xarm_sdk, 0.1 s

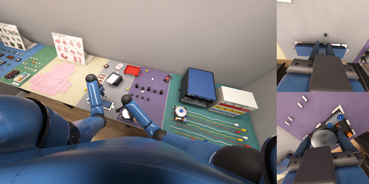R 372 129 34, 0 0 -100, -65 -76 0, 94. L 486 414 71, 0 0 -100, -28 -96 0, 26. Base. Camera 98 10 821, 52 7 -85, 14 -99 0
right.set_servo_cartesian([372.2, 128.9, 34.1, 179.9, -0.1, -40.4])
right.set_gripper_position(850)
left.set_servo_cartesian([485.8, 413.8, 71.2, 179.9, 0.1, -16.2])
left.set_gripper_position(231)
base.move(0.0, 0.0, 0.0)

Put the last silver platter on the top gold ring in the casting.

right.set_servo_cartesian([373.9, 125.1, 50.8, 179.9, -0.1, -40.5])
left.set_servo_cartesian([498.1, 406.5, 49.9, 179.9, 0.1, -13.7])
